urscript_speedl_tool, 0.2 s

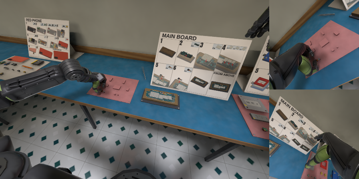R 384 117 341, 0 100 0, 27 0 96, 96, tips 15 -12 123, 21 106 124, 4 106 125, -13 107 122, -28 104 102. L -186 420 434, 0 100 0, -31 0 -95, 7, tips 17 -31 106, 18 -63 108, 6 -44 74, -10 -40 66, -21 -39 59. Base. Head 16 44. Camera 443, 0 70 72, 100 0 0

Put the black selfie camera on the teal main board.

speedl(in_tool([0.000, 0.000, 0.000, 0.00, 0.00, 0.00]), a=5) # right
rq_move(0) # right
set_thumb([0.000, 0.000, 0.000]) # right
set_index([0.000, 0.000, 0.000]) # right
set_middle([0.000, 0.000, 0.000]) # right
set_ring([0.000, 0.000, 0.000]) # right
set_little([0.000, 0.000, 0.000]) # right
speedl(in_tool([-0.003, 0.002, 0.044, -0.01, 0.00, -0.04]), a=5) # left
rq_move(235) # left
set_thumb([0.000, 0.000, 0.000]) # left
set_index([0.000, 0.000, 0.000]) # left
set_middle([0.000, 0.000, 0.000]) # left
set_ring([0.000, 0.000, 0.000]) # left
set_little([0.000, 0.000, 0.000]) # left
set_base([0.000, 0.000, 0.00])
set_head([0.00, 0.00])
